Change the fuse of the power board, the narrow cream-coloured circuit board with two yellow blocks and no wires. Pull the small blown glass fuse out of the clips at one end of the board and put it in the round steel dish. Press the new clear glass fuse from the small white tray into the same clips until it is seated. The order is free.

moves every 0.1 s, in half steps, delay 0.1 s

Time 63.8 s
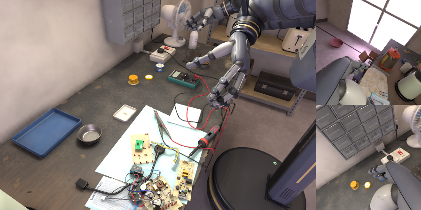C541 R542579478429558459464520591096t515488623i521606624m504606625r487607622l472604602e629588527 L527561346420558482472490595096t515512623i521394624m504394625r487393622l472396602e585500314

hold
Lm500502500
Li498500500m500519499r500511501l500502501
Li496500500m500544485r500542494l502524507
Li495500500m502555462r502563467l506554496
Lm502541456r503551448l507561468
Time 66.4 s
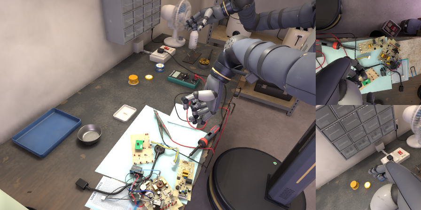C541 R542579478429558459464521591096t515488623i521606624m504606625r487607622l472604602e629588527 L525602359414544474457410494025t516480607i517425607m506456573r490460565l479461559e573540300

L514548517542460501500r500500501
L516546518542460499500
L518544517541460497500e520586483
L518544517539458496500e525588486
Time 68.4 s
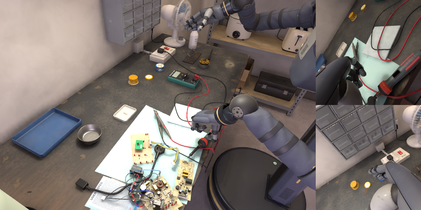C541 R542579478429558459464520591096t515488623i521606624m504606625r487607622l472604602e629588527 L548641376495599491565497424029t516483607i516422607m506456574r490460566l479461559e618611306

L510520505515478493500
L505526503506492498500e526514517
L501522502
hold
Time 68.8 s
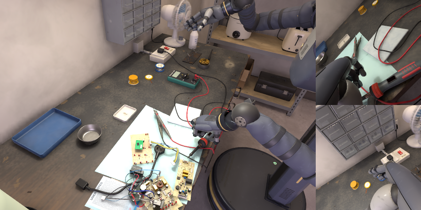C541 R542579478429558459464521591096t515488623i521606624m504606625r487607622l472604602e629588527 L550647377500600500575500434029t516483607i516422607m506456574r490460566l479461559e627616312

hold
L502502499
L503514497
L503528497
L503532497
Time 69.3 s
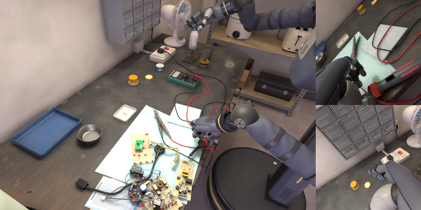C541 R542579478429558459464520591096t515488623i521606624m504606625r487607622l472604602e629588527 L550648377500600500575500434029t516483607i516422607m506456574r490460566l479461559e628616312

L503528497
L501516497
hold
hold
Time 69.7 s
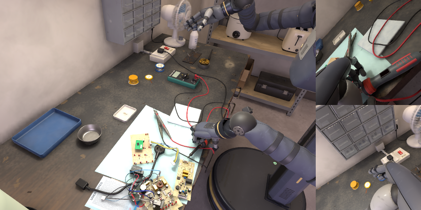C541 R542579478429558459464520591096t515488623i521606624m504606625r487607622l472604602e629588527 L550654376500600500575500434029t516483607i516422607m506456574r490460566l479461559e631616313

hold
Lt501490499i500508500
Lt501489499i501512500
Lt501493499i501506500
Lt500500499i500500499m500500499r500500499
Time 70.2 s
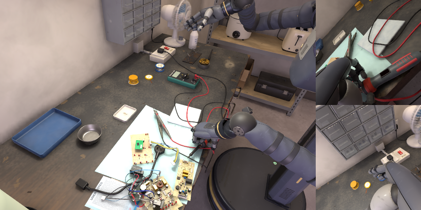C541 R542579478429558459464520591096t515488623i521606624m504606625r487607622l472604602e629588527 L550654376500600500575500434016t517475606i517431608m506456574r490460566l479461559e631616313

Lt500499499i500500499m500500497r500500497l500500498
Lt500497499i500503499l501500497
Lt501495499i501505499m500500497r500500497
Lt501495499i501505499m500500497r500500497l501499498
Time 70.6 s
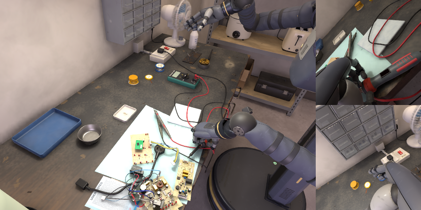C541 R542579478429558459464520591096t515488623i521606624m504606625r487607622l472604602e629588527 L550654376500600500575500434015t517474606i517431607m506456571r490460563l479461557e631616313

Li501505499m500500497l501499498
Lt500495499m500500497r500500497l500500498
Lt500494498m500500497r500500497l500500498
Li500506498m500500497l500500498
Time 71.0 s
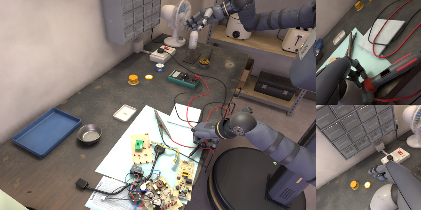C541 R542579478429558459464520591096t515488623i521606624m504606625r487607622l472604602e629588527 L550654376500600500575500434015t517473606i517431607m506456567r491460559l479460554e631616313

L504502505m500500497r499499498l500499498
L509500516
L516500524i501506498m500499498r500499498l500499498
L519500527
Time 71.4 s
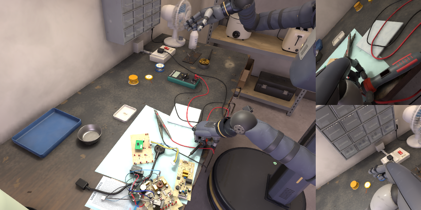C541 R542579478429558459464520591096t515488623i521606624m504606625r487607622l472604602e629588527 L552654379500600500575500434015t516473606i517431607m506456564r490459557l479459552e632617315

L517500526
L513500521t501494498m500500499r499498499l500499500
L509500514
hold
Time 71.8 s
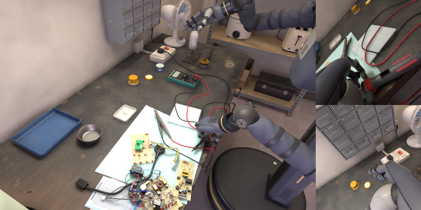C541 R542579478429558459464520591096t515488623i521606624m504606625r487607622l472604602e629588527 L555654384500600500575500434015t517473606i517431607m506455563r490458556l478458551e633619317

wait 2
Lt501497499i501503499
Lt499500500i500501500
Lt500502500i500498500
Lt499503500i499497500
Lt499504501i499495500
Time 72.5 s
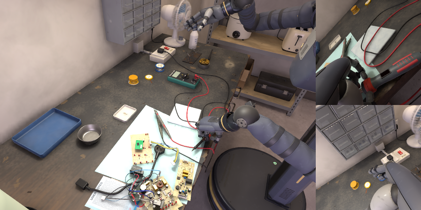C541 R542579478429558459464520591096t515488623i521606624m504606625r487607622l472604602e629588527 L555654384500600500575500434016t516474606i517431607m506455563r490457556l478458551e633619317

Lt499505500m500501503r500501502l500501501
Lt500504500m500501506r501503503l501502505
Lt501503500r500502506l500501503
Lm500500506r500501504l501502505
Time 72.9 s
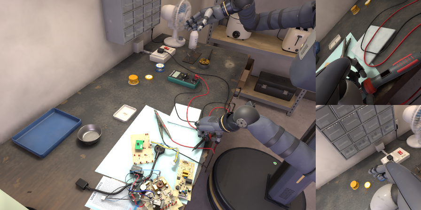C541 R542579478429558459464520591096t515488623i521606624m504606625r487607622l472604602e629588527 L555654384500600500575500434024t516480606i516426607m506456567r490459558l478460554e633619317

Lm500500506l500501504
L500494500r500500502
L500482500r500500502
L500476500m500500501r500500502l501500501
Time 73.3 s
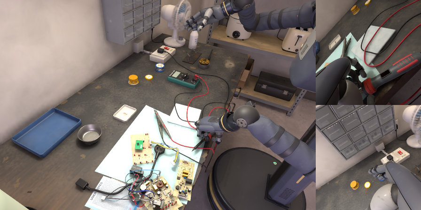C541 R542579478429558459464520591096t515488623i521606624m504606625r487607622l472604602e629588527 L555653384500600500575500434025t517481606i516426607m506456573r490460562l478461558e633619317

L502476499r500500502l501500501
L502482499r500500502
Lr500500502
hold
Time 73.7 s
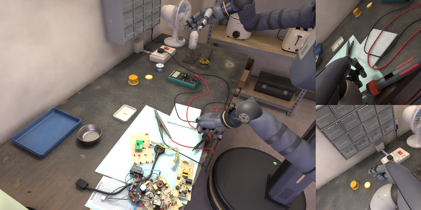C541 R542579478429558459464520591096t515488623i521606624m504606625r487607622l472604602e629588527 L556648384500600500575500434025t517481606i516426607m506456574r490460565l479461559e631619316

hold
L494498496500490500500t501492500i501508500
L491496490501476502500t501489500i501512501
L486494483503462501500
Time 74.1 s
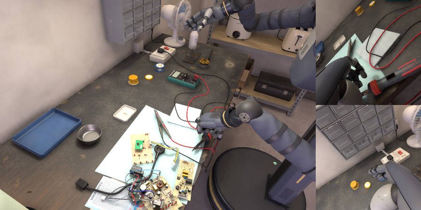C541 R542579478429558459464520591096t515488623i521606624m504606625r487607622l472604602e629588527 L555648383500600500579500438019t517477607i517430607m506456574r490460566l479461559e631619317

L482494476503452501500t500494500
L479492473503446501500t499504500i500501499
L478492471503442501500t500502499i501504498m500500498r500500498l500500498
L478492471500440500500t500500499i500501500m500500501r500500501l500501500e503524547
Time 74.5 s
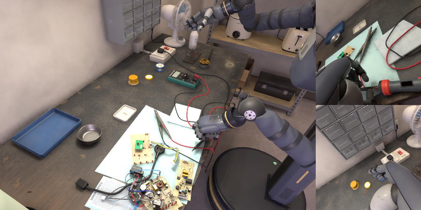C541 R542579478429558459464520591096t515488623i521606624m504606625r487607622l472604602e629588527 L550646377498600503597502478011t517473607i518437608m506457574r490460565l479461559e639626331

L478494471500440500500t500497500m500500501r500500501l500500501e485516524
L476496472501442502500t500499500i500499500e478514517
L478498471501442502500t500498500i500502499m500500499r500500499l501500500e471514515
L479498473501442504500i500500499m500499500r500499500e468516525
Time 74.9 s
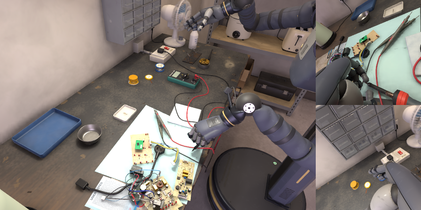C541 R542579478429558459464520591096t515488623i521606624m504606625r487607622l472604602e629588527 L545645371496600503597503523008t517470606i518438608m506457574r490460566l479461560e634629336

L477500474499442504500i500502499m500500499r500500499l500500499e462516525
L479502473499442503500i500499500m500500501r500500501l500500501e457516529
L478502471499440503500i500499501e450512522
L477502474501440502500e451512530
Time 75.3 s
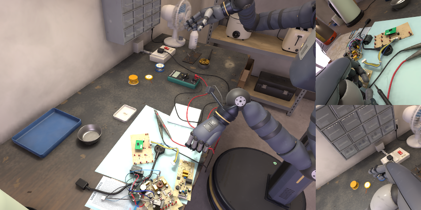C541 R542579478429558459464520591096t515488623i521606624m504606625r487607622l472604602e629588527 L540646364493600500577505564006t517468606i518438607m506457574r490460566l479461560e625633342

L476502472501442502500e456514548
L479502473499442503500r500500499l500500499e459514555
L479502473499444503500e457510556
L481504479501450502500e465508560
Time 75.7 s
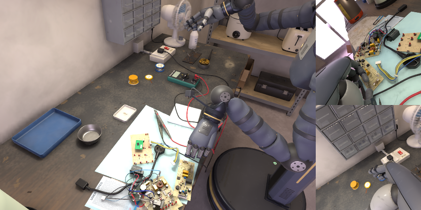C541 R542579478429558459464520591096t515488623i521606624m504606625r487607622l472604602e629588527 L535646358491600497541506591006t517468606i518438608m506457574r490460566l479461560e616636353

L486508483501460502500
L493516490498478501500
L496522495
L499516498
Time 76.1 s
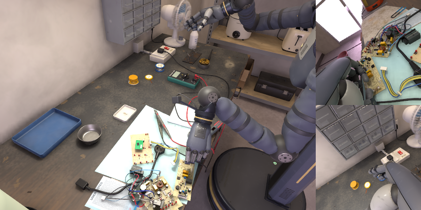C541 R542579478429558459464520591096t515488623i521606624m504606625r487607622l472604602e629588527 L533650356492600495523507597006t517468606i518438608m506457574r490460566l479461559e613636359

L500506500500500500500
L500500500
hold
L500500500
L500510500
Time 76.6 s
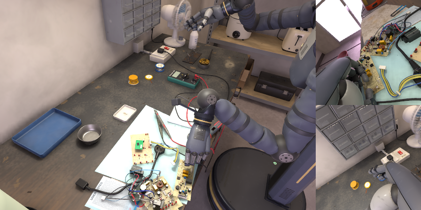C541 R542579478429558459464521591096t515488623i521606624m504606625r487607622l472604602e629588527 L533650355492600495523507597006t517468606i518438608m506457574r490460566l479461559e613636359

L500522500
L501524502
L499518503
L498514501
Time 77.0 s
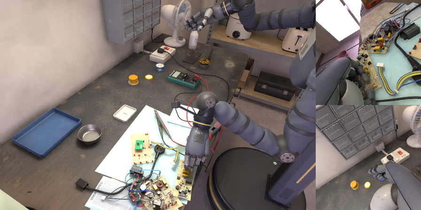C541 R542579478429558459464520591096t515488623i521606624m504606625r487607622l472604602e629588527 L533654356492600495523507597006t517468606i518438608m506457574r490460566l479461559e615636360

L499514498
hold
L500502500
hold
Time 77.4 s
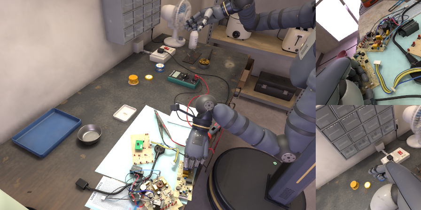C541 R542579478429558459464520591096t515488623i521606624m504606625r487607622l472604602e629588527 L532657356492600495523507597006t517468606i518438608m506457574r490460566l479461559e616636360

hold
Lt500496501i500504500
Li500505500
Lt500496500i500505500
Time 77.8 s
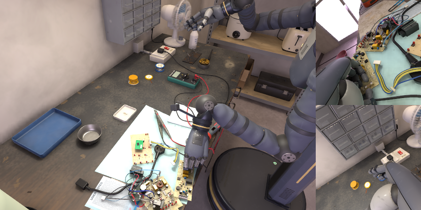C541 R542579478429558459464520591096t515488623i521606624m504606625r487607622l472604602e629588527 L532657356492600495523507597005t517468606i518438608m506457574r490460566l479461559e616636360

Li501505500
Lt500498500i501505500
Li501505500
Lt500498500i500505499
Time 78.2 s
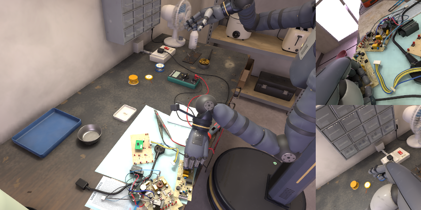C541 R542579478429558459464520591096t515488623i521606624m504606625r487607622l472604602e629588527 L532657356492600495523507597000t517463607i519445609m506457574r490460566l479461559e616636360

Lt500500499i500501499
Li500502498m500500499
Lt501498497i501504497m500500497r500499498l500499498
Lr500500497l501500497
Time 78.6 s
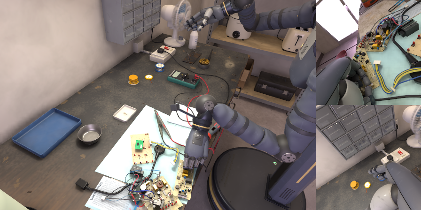C541 R542579478429558459464520591096t515488623i521606624m504606625r487607622l472604602e629588527 L532657356492600495523507597000t517463606i519447608m506457574r490460566l479461559e616636360

Lt501496498i501504498m500500497r500500497l501500497
Lt500495498i501504498m500500497r500500497l501499498
Li501505498m500500497r500500497l501499498
Lt500495498m500500497r500500497l500500498
